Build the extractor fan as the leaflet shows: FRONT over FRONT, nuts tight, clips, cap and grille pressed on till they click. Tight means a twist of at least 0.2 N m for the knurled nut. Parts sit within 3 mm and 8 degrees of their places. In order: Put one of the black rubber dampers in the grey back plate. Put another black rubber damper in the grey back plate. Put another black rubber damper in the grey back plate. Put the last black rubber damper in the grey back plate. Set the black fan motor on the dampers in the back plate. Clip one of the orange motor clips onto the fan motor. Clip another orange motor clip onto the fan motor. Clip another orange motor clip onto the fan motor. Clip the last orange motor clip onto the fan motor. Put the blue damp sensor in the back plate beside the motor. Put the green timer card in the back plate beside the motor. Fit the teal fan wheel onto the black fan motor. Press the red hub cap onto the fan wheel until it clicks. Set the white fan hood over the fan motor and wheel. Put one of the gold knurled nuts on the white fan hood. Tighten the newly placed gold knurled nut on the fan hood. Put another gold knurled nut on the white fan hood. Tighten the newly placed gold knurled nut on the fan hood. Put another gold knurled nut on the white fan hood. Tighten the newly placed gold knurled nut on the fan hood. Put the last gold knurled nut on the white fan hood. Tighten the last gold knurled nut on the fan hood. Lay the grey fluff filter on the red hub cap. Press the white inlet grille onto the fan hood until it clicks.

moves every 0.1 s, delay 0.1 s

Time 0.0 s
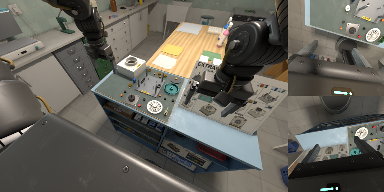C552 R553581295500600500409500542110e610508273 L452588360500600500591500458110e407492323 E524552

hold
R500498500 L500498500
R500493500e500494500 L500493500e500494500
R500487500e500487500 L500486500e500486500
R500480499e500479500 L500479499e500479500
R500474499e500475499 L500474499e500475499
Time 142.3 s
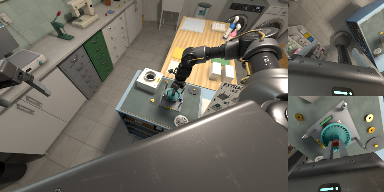C558 R559663357500600500566500575019e607561339 L404578294500600500595500532110e363503249 E480558

R500505500
R501504499
R501503499
R501502499
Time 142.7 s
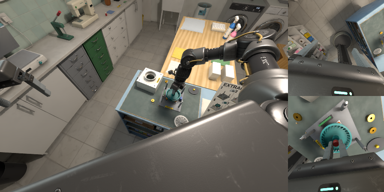C558 R559666356500600500566500575019e607562339 L404578294500600500595500532110e363503249 E480558

R500503500
hold
R500502500
hold
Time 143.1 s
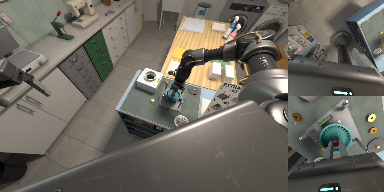C558 R559667356500600500566500575019e606563339 L404578294500600500595500532110e363503249 E480558

hold
hold
R500503500
R500506500
R500508500
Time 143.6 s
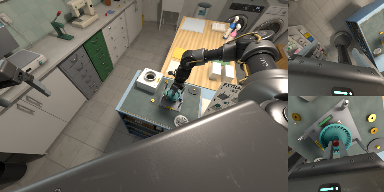C558 R559667356500600500566500575019e606563339 L404578294500600500595500532110e363503249 E480558

R501508500
R501508500
hold
hold
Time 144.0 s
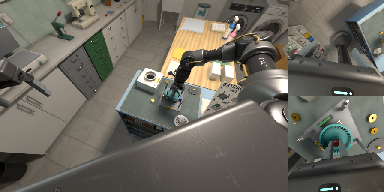C558 R559668357500600500566500575019e606564340 L404578294500600500595500532110e363503250 E480558

R501504500
R501501500
R501500500
hold
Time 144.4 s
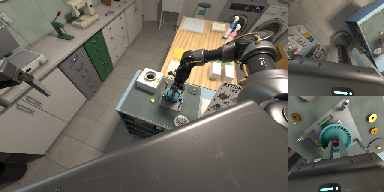C558 R559667357500600500566500575019e606564339 L404578294500600500595500532110e363503249 E480558

R501499500
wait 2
R500499500500500499540
R500499500500500499540
R500499500500500500540
